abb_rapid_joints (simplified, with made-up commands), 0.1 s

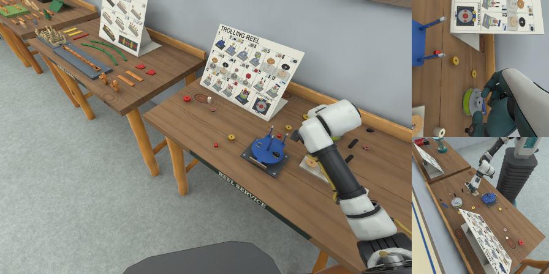R joints 6 40 112 6 -81 2, 451 -489 978, -3 -54 -84, 100 -5 0, 15, tips 17 26 106, 17 68 108, 7 44 74, -9 40 66, -22 39 60. Torso joints 385. Base. Camera 75 -19 1483, 63 -11 -77, -18 -98 0
MoveAbsJ [5.9,39.8,112.3,6.3,-80.8,2.3], v10, fine, tool0;
g_MoveTo 14.9;
Set_thumb [17.1,25.9,106.2];
Set_index [17.2,68.1,107.6];
Set_middle [6.5,43.7,74.2];
Set_ring [-9.5,39.8,65.5];
Set_little [-21.6,38.8,59.7];
Set_torso [385.4];
Set_base [0.0,0.0,0.0];

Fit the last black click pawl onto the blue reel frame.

MoveAbsJ [3.7,42.2,104.8,1.7,-69.7,-2.0], v300, fine, tool0;
g_MoveTo 14.7;
Set_thumb [17.2,25.8,106.2];
Set_middle [6.5,43.7,74.3];
Set_ring [-9.5,39.8,65.6];
Set_little [-21.5,38.8,59.7];
Set_base [-0.1,-0.1,0.0];
